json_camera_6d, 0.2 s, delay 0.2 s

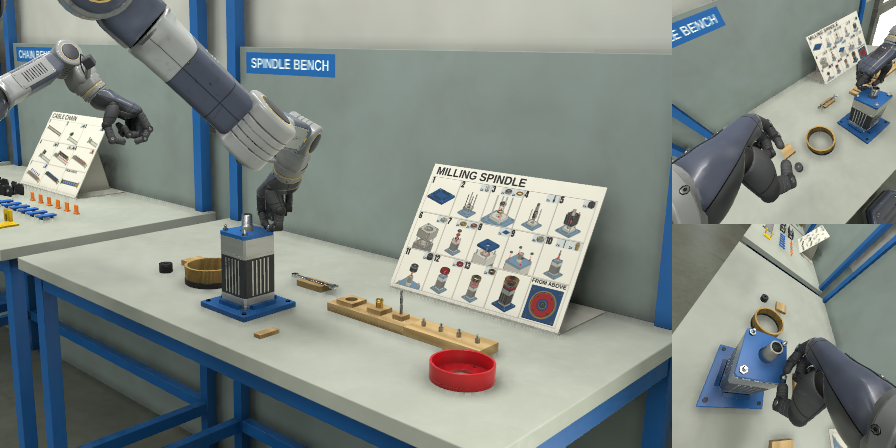R -132 17 1606, -1 98 21, -43 -19 88, 6, tips 17 32 106, 18 63 108, 6 44 73, -9 40 63, -21 39 58. L -461 -174 1781, 17 98 -7, -86 11 -50, 8, tips 18 -30 106, 18 -64 108, 6 -44 74, -10 -40 66, -21 -39 59. Base. Camera 1382, 1 -98 -22
{"right": {"position": [-0.132, 0.017, 1.606], "rotation": [-0.901, 0.084, -0.425, -0.433, -0.189, 0.881], "gripper": 0.006, "thumb": [0.017, 0.032, 0.106], "index": [0.018, 0.063, 0.108], "middle": [0.006, 0.044, 0.073], "ring": [-0.009, 0.040, 0.063], "little": [-0.021, 0.039, 0.058]}, "left": {"position": [-0.461, -0.174, 1.781], "rotation": [0.482, -0.144, -0.864, -0.860, 0.111, -0.498], "gripper": 0.008, "thumb": [0.018, -0.030, 0.106], "index": [0.018, -0.064, 0.108], "middle": [0.006, -0.044, 0.074], "ring": [-0.010, -0.040, 0.066], "little": [-0.021, -0.039, 0.059]}, "base": [0.000, 0.000, 0.000]}

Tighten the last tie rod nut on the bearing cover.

{"right": {"position": [-0.134, 0.015, 1.609], "rotation": [-0.786, 0.125, -0.606, -0.618, -0.178, 0.765], "gripper": 0.007, "thumb": [0.017, 0.032, 0.106], "index": [0.017, 0.063, 0.107], "middle": [0.006, 0.043, 0.074], "ring": [-0.010, 0.040, 0.066], "little": [-0.021, 0.039, 0.060]}, "left": {"position": [-0.462, -0.174, 1.781], "rotation": [0.482, -0.145, -0.864, -0.860, 0.111, -0.498], "gripper": 0.009, "thumb": [0.018, -0.031, 0.107], "index": [0.017, -0.064, 0.108], "middle": [0.006, -0.044, 0.074], "ring": [-0.010, -0.040, 0.065], "little": [-0.021, -0.039, 0.059]}, "base": [0.000, 0.000, 0.000]}
